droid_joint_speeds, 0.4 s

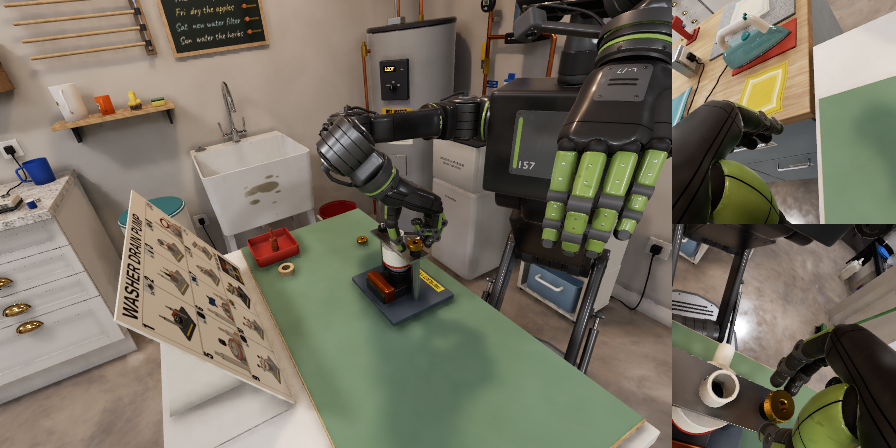R joints 96 29 -83 71 130 -106 -95, 460 -126 157, 1 3 -100, -84 55 1, 30, tips 15 24 124, 23 70 125, 6 70 125, -10 40 66, -21 39 60. L joints 101 24 -59 90 65 -108 55, 527 95 304, 0 0 -100, -100 0 0, 96, tips 15 12 123, 21 -106 124, 4 -106 125, -13 -107 122, -28 -104 102. Torso joints 404. Base. Camera 911 131 496, -62 -61 -49, -64 76 -12

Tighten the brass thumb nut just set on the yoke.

[0.62, -0.49, -1.19, -0.22, 0.33, -0.25, -1.80, 0.69, 0.000, 0.000, 0.000, 0.000, 0.000, 0.000, 0.000, 0.000, 0.000, 0.000, 0.000, 0.000, 0.000, 0.000, 0.000, 0.00, 0.00, 0.00, 0.01, 0.00, 0.00, 0.00, 0.00, 0.000, 0.000, 0.000, 0.000, 0.000, 0.000, 0.000, 0.000, 0.000, 0.000, 0.000, 0.000, 0.000, 0.000, 0.000, 0.001, 0.000, 0.000, 0.000]
